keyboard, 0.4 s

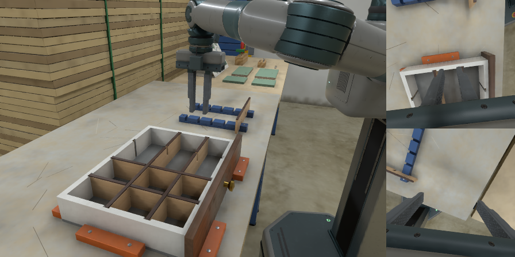R 261 183 1278, 0 100 0, 9 0 100, 128. L 21 279 751, -1 100 -1, 94 0 -35, 30. Base. Camera 426, 1 42 91, 100 -1 0

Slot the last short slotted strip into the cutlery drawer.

L> d59 w81
